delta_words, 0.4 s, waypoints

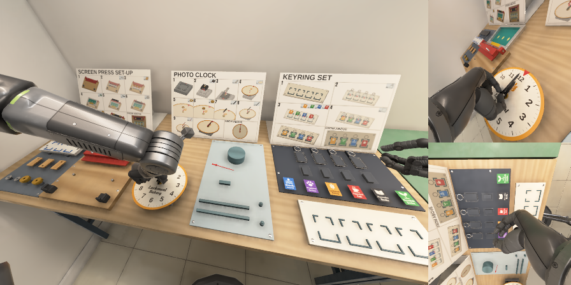R 442 283 253, -56 50 66, 32 87 -38, 10, tips 15 35 124, 23 59 125, 6 59 125, -10 41 66, -22 39 60. L -197 395 262, -3 100 1, 87 3 -49, 0, tips 18 -35 106, 19 -54 108, 6 -45 62, -10 -43 56, -22 -42 51. Base. Head 10 32. Camera 1256, -2 67 74, 100 3 0

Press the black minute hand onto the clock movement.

R right 0 close 1t500500500i500500500m500500500r500500500l500500500 L left 1 down 3 tipaway 0t501494497i501506497m500501501r500500500l500500500 B500500500 E500500
